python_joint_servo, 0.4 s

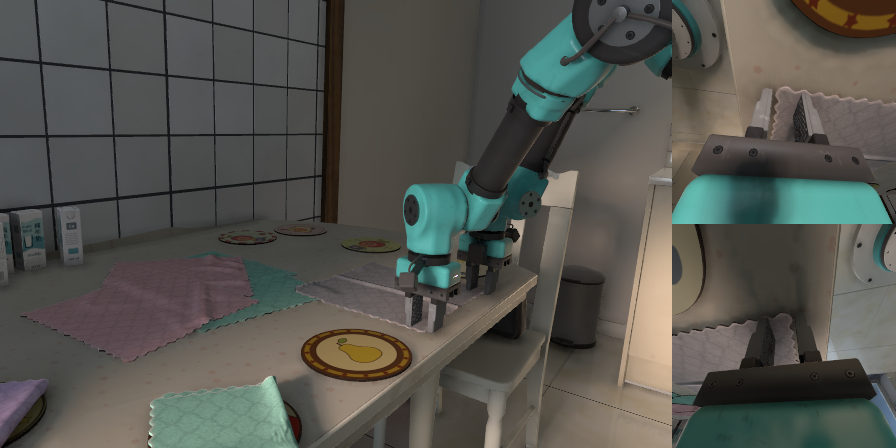R joints 2 48 114 -51 26 -29, 602 -258 14, 1 0 -100, -96 27 -1, 28. L joints -22 64 90 -31 38 124, 663 -19 14, 0 0 -100, 97 -26 0, 29. Camera 496 779 340, 38 -90 -20, -92 -39 3
right.servo_j([0.036, 0.833, 1.986, -0.891, 0.456, -0.504])
right.gripper.move(0.028)
left.servo_j([-0.386, 1.118, 1.571, -0.541, 0.665, 2.163])
left.gripper.move(0.029)

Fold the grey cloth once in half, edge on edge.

right.servo_j([0.037, 0.846, 1.953, -0.854, 0.470, -0.546])
right.gripper.move(0.010)
left.servo_j([-0.383, 1.134, 1.534, -0.528, 0.683, 2.143])
left.gripper.move(0.011)
